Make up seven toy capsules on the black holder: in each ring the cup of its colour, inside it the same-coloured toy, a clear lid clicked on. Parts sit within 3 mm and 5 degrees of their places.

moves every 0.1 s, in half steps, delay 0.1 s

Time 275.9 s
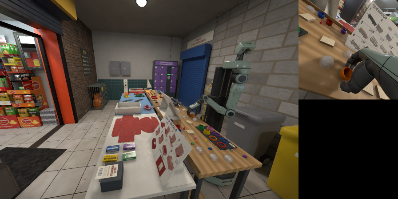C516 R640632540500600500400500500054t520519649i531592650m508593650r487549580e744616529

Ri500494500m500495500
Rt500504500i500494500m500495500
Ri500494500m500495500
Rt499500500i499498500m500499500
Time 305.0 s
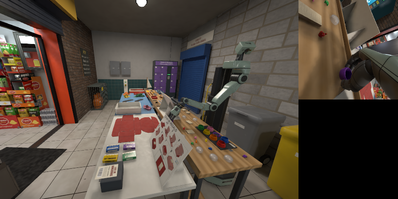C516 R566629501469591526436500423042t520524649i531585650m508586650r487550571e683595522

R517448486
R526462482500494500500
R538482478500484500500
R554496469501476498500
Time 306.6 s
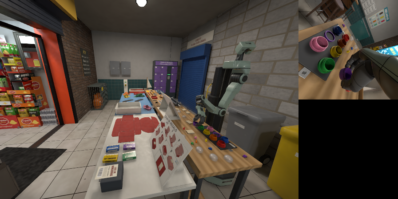C516 R623621467459591494515501401042t520524649i531585650m508586650r487551569e709609519

R579500453499462497500
R579502453499464497500
R578502452498464499500
R578500452498464499500
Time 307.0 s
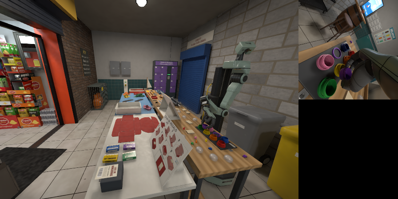C516 R641621456462591483542501409042t520524649i531585650m508586650r487551569e714611517

R575500453499464497500
R567506458499468497500
R556512465499474497500
R535528478501484498500
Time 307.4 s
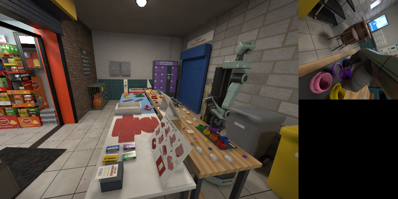C516 R656622447468591475562500421042t520524649i531585650m508586650r487551569e718612515

R514542492500492500500
R503540499498498499500
R502528501
R500514500
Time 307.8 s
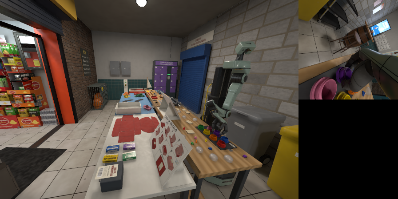C516 R658630446469591474564500423042t520524649i531585650m508586650r487551569e722613516

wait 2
Rt500505500i499497500m500498500
Rt500502500i500499500m500499500
Rt500499500i500501500m500501500
hold
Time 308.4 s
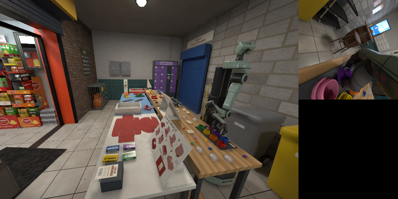C516 R658630446469591474564500423043t520523649i531586650m508586650r487551569e722613516

Rt500499500i500501500m500501500
Ri500502500m500501500
Rt500497500i500504500m500503500
Rt500496500i500506500m500504500
Rt500497500
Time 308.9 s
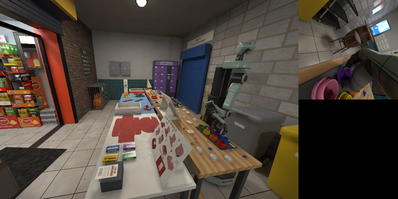C516 R658630446469591474564500423048t519521649i531589650m508588650r487551569e722613516

Rt500499500i500502500m500503500r500499504
Rr500499506
Rt500501500r500499507
Rr500499506
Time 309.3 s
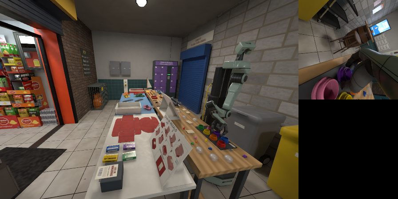C516 R658630446469591474564500423054t519519649i531592650m508592650r487550574e722613516

Rr500499504
Rr500499503
R500498500
R500484500
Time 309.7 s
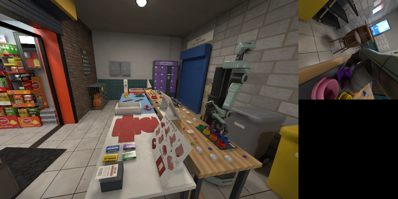C516 R658630446469591474564500423053t519520649i531592650m508592650r487548579e722613516

R500468500
R500462500
R500468500
R500482500
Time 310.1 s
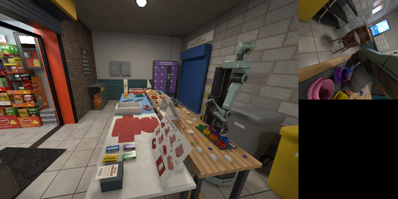C516 R658624446469591474564500423053t519520649i531592650m508592650r487548580e719612515

hold
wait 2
Rt500499500i499502501m500499499
Rt500492501i498510502m499488494
Rt500481501i494518502m498470476
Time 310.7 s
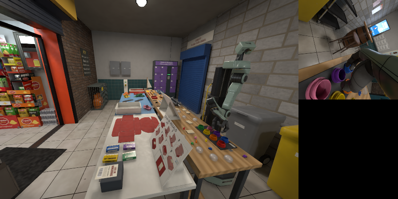C516 R658622446469591474564500423054t519520649i530594650m508591649r487548580e718612515

Rt500474500i491525499m499463453
Rt500475498i493523497m501476454
Ri494513496m501490469
Rm501499486
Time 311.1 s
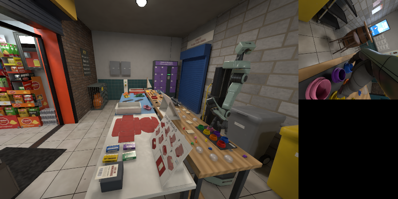C516 R658622446469591474564500423077t519491649i522622650m507554600r487548580e718612515

Rm500499493
Rt500499500m500500496
hold
R498500495t500507501i500499500
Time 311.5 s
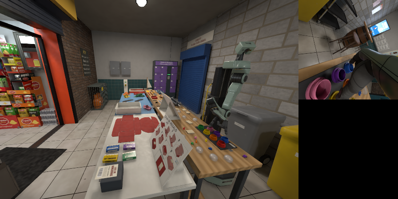C516 R658622446469591474564500423080t519487647i519620650m508553590r487548580e718612515

R496500479502504497500t500511501i500496500
R491500458504508493500t500513501i500493500
R488500436507512488500t500512500i500495498
R485500416506518485500t500511500i500497498
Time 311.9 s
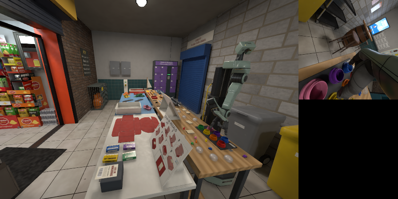C516 R657623440472593477561499421063t520499649i520611652m508553590r487548580e714610510

R490500403507520483500t500510499i500496499
R498500398508520482500t500510494i500494500
R505500397508522482500t501511486i500490496
R511500398507522483500t502510483i500490490
